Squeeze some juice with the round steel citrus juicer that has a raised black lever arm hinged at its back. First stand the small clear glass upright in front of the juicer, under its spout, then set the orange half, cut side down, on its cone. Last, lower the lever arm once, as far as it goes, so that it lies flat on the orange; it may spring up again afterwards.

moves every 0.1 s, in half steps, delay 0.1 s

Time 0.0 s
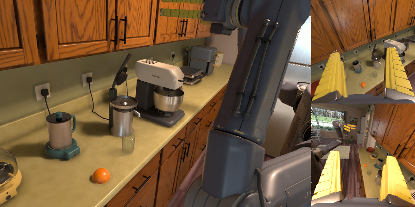C524 R593501534438507422421498562110e655579583 L524502397441507580580508559110e541572309

hold
L498512504499500499500
L495528513497498497500
L492550524495496494500
L490570534493494493500
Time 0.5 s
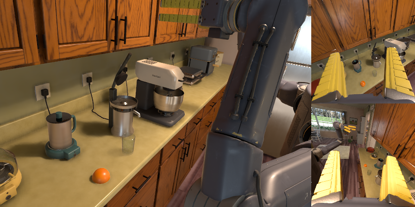C524 R593501534438507422421498562110e655579583 L523506399440509580580508559110e541574309

L487584539493494490500
L485592543492494488500
L487596545491494490500
L487596545491494490500
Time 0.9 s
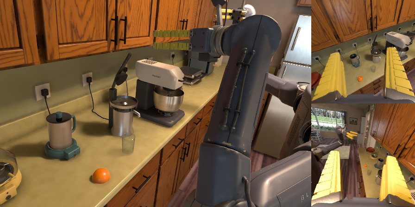C524 R593501534438507422421498562110e655579583 L520525408437518576578505563110e541580309

L485594543492492488500
L484596545491492487500
L485594546489494488500
L485594543491494490500
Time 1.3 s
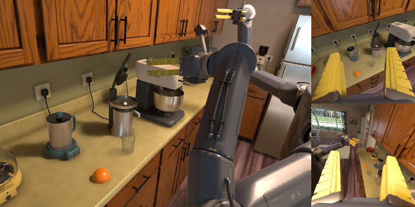C524 R593501534438507422421498562110e655579583 L517546418435528571574503567110e539586312

L485594543491492490500
L484594545492492488500e484536539
L484594545492494488500
L484594545491494490500
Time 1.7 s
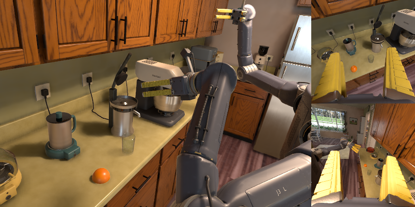C524 R593501534438507422421498562110e655579583 L513567427435538566571501570110e536594319

L484592545491494490500
L485588543491494490500e489508526
L485584540492492488500e491464505
L487574536493494490500e492432497
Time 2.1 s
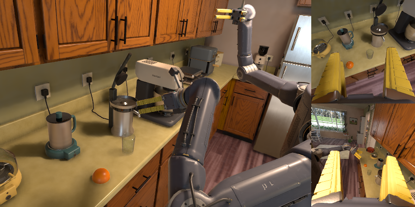C524 R593501534438507422421498562110e655579583 L509587437435547559568501574110e534600326

L487570533493496493500e490420501
L486572532493496493500e488414511
L486572535493494490500e486412526
L485576538492494488500e484412542
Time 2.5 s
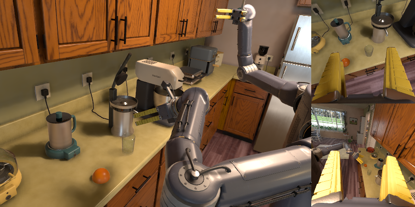C524 R593501534438507422421498562110e655579583 L506603445435554554564500577110e531584328

L484584539492494488500e483420559
L481590542492494488500e481442571
L480592543491494490500e481482577
L482588543491494490500e482516573
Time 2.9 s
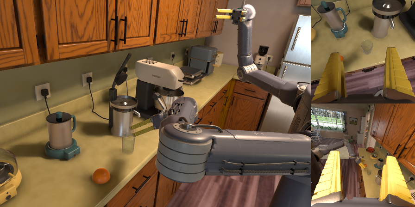C524 R593501534438507422421498562110e655579583 L502622454438562548561500580110e527568340

L485580538492494488500e484532563
L487568533495494491500e489532550
L492548524496496496500
L497530514497498497500
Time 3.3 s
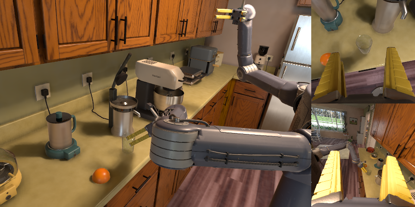C524 R593501534438507422421498562110e655579583 L499639462440568542557500582110e524573354

L497510506499500499500
hold
hold
hold
L490510507500500500487
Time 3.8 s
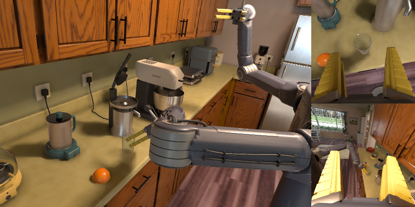C524 R593501534438507422421498562110e655579583 L498641463441569541557500582110e523575357

L479522516
L468536524
L460540528
L462540527
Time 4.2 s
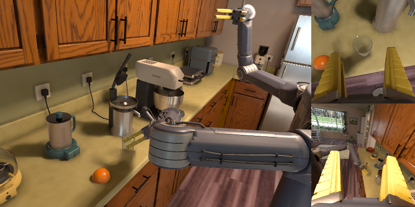C524 R593501534438507422421498562110e655579583 L494645466441570541557500582110e523579360

L465536524e499524528
L471532521
L476526519
L480522513
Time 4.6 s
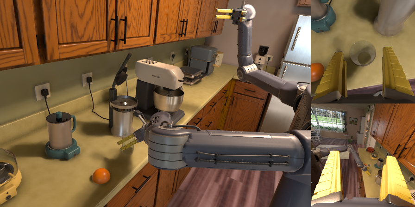C524 R593501534438507422421498562110e655579583 L486653472441570541557500582097e523585366

L484516512
L491508505
hold
L500500500
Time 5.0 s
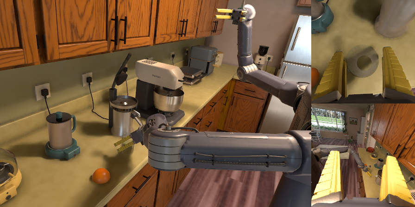C524 R593501534438507422421498562110e655579583 L483657474441569541557500582097e523588369

L500500500500500500460
L500500500500500500460
L500500500500500500460
hold
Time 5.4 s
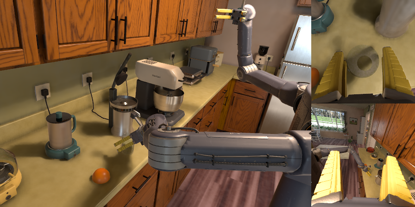C524 R593501534438507422421498562110e655579583 L483657474441569541557500582093e523588369

L500500500500500500466
hold
hold
L500498500500500500492
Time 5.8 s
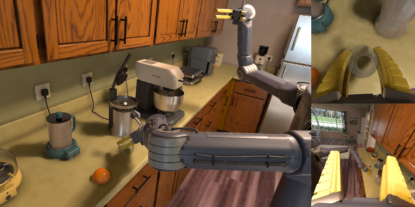C524 R593501534438507422421498562110e655579583 L483657474441569541557500582058e523588369

hold
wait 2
L500500500500500500504
L500498500
hold
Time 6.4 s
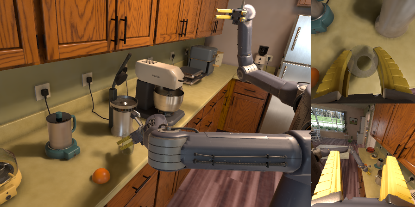C524 R593501534438507422421498562110e655579583 L483657474441569541557500582057e523588369

hold
hold
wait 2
L504484510
L512472522
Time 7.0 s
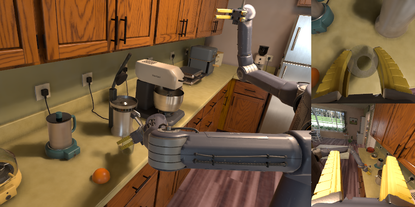C524 R593501534438507422421498562110e655579583 L483657474441569541557500582057e523588369

L531472534
L549480545500502500500e501480543
L561488555500504500500e503484554
L568496563e506494563
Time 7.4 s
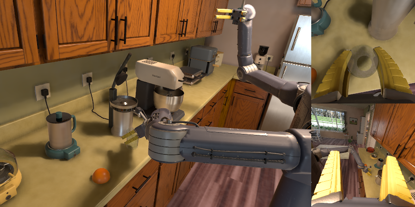C524 R593501534438507422421498562110e655579583 L489652481441569541557500582057e523584375

L555502572500504500500e508504571
L533506578e511508574
L501508572
L477508561500502500500
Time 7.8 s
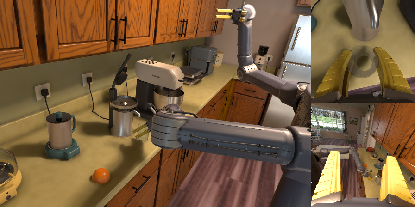C524 R593501534438507422421498562110e655579583 L500652497442569543559500580057e524584390

L471510545
L477514529
L485518513
L491518505
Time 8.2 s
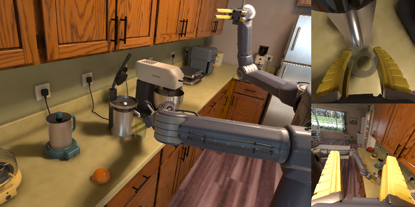C524 R593501534438507422421498562110e655579583 L495655507442570543560500580057e527588399

L496510501
hold
hold
L500500500500500500527
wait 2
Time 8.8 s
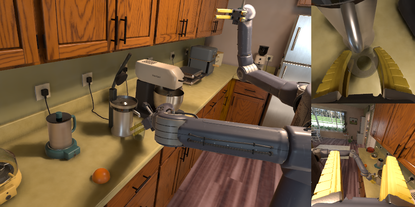C524 R593501534438507422421498562110e655579583 L494657508442569543560500580057e527590400

hold
hold
hold
hold
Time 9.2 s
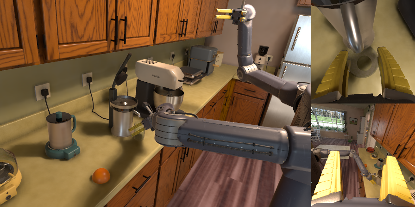C524 R593501534438507422421498562110e655579583 L494657508442569543560500580082e527590400

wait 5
L500502500
hold
hold
hold
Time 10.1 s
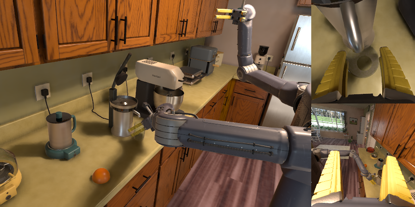C524 R593501534438507422421498562110e655579583 L494657508442569543560500580086e527590400

L515490489
L532478476
L547464463e489460470
L559454452500498500500
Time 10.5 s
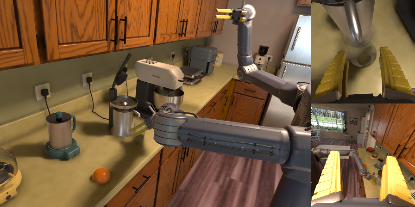C524 R593501534438507422421498562110e655579583 L499654505442569543560500580086e526589398

L562450438500494500500
L550456427499490501516e494422470
L511476420500478503500e503396489
L473492417498468504500e510400502
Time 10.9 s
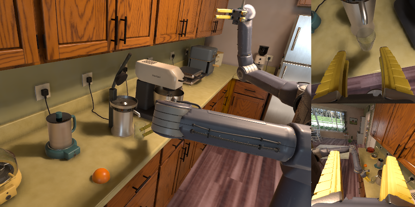C524 R593501534438507422421498562110e655580583 L510644491439568541555500583086e524576390

L452502414498464504500e511422506
L446506417500462506500e510444505
L444508418500462508500e507464505
L444508418498462507500e504478499
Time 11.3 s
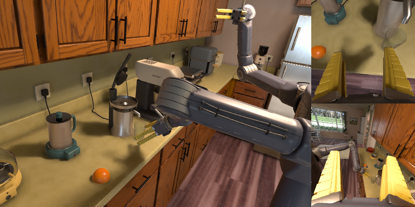C524 R593501534438507422421498562110e655579583 L500645472428565523532501595102e526559390

L444508418500462506500e502490493
L446508420501462507500e499500490
L446508420500462508500e498504489
L447508421498462507500e496508487
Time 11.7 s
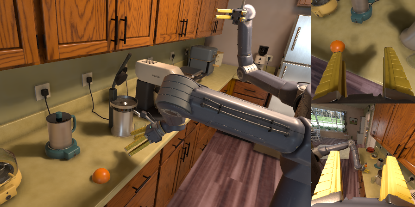C524 R593501534438507422421498562110e655579583 L488647455421561502504502600102e526556387

L447508418500462506500e495510486
L449508420501464507500
L452508427500466508500
L458506436500470506500
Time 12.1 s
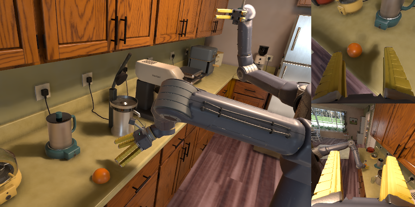C524 R593501534438507422421498562110e655579583 L477649437420557480476501597102e525559383

L470504452500478506500
L482502468500486503500
L491502487
L497500497500498500500
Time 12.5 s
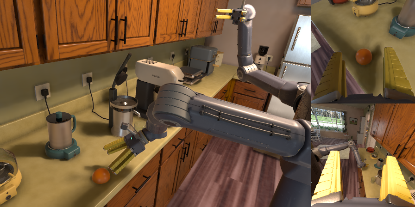C524 R593501534438507422421498562110e655579583 L471649428423555469462500593102e525561381

L500500500
hold
L497502500500500500494
L490514495
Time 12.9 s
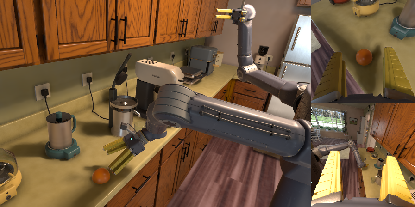C524 R593501534438507422421498562110e655579583 L471650427423555468462500592102e525561381

L482526492
L474538489
L469544487
L472544487
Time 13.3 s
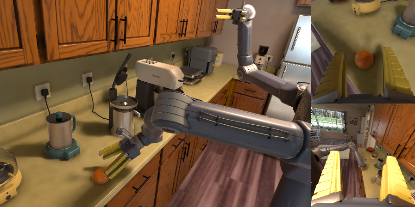C524 R593501534438507422421498562110e655579583 L466656426423555468462500592096e524566380

L478536490
L486526494
L492520497
L496512498
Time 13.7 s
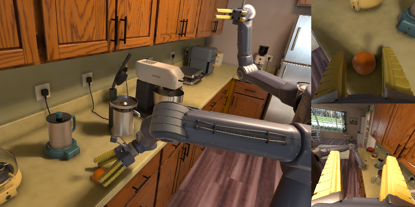C524 R593501534438507422421498562110e655579583 L462663424423555468462500592096e523573380

hold
hold
L500500500500500500466
hold
hold
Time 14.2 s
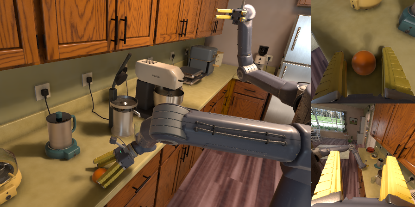C524 R593501534438507422421498562110e655579583 L462664423423555468462500592096e523575380

hold
hold
hold
hold
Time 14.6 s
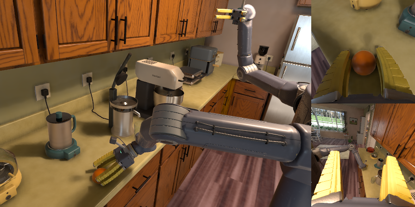C524 R593501534438507422421498562110e655579583 L462664424423555468462500592068e523575380

L500500500500500500492
hold
hold
hold
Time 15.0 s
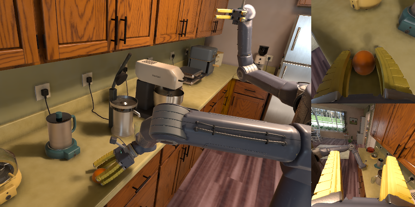C524 R593501534438507422421498562110e655579583 L462664424423555468462500592064e523575380

L501480504e503478506
L505456512500500500507
L509428522500502500500
L513414529500504500500
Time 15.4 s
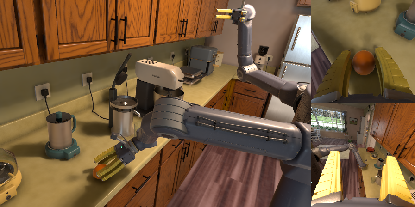C524 R593501534438507422421498562110e655579583 L463658425422555469462500593064e523571380

L519408542500510500500
L524410556500516500500
L531418569500524500500
L533430578500530500500
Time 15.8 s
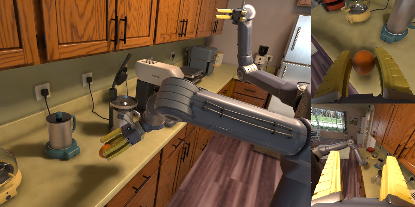C524 R593501534438507422421498562110e655579583 L467638436420555477472500596064e525557381

L536442584499534501500e515456516
L537448588500536500500e513462518
L538450590500536500500
L538452590500538500500
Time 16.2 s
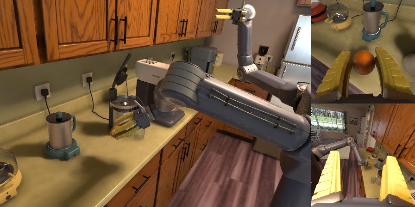C524 R593501534438507422421498562110e655579583 L475626454416554497497500600064e528547384

L537454588500538500500
L534456588501538499500e505484506
L531460591501538499500e505488509
L525464593500538500500e504496513
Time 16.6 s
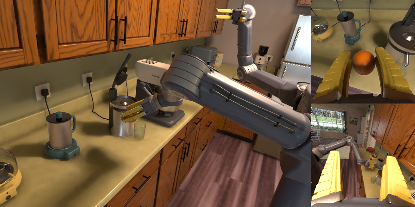C524 R593501534438507422421498562110e655579583 L483616474419555521525500597064e530542386

L520468596500538500500e501506516
L515474597503538500500e499512517
L508482592503536500500e498518521
L502490582500532500500e497522524
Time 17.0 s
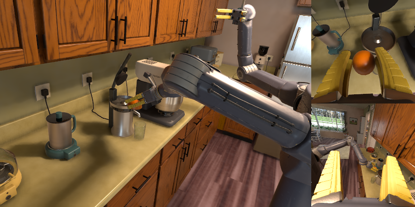C524 R593501534438507422421498562110e655579583 L487609495428555542551500586064e531542390

L498494564500524500500e498520521
L497498541503516500500e498514513
L496500520e498510504
L497502506500502500500
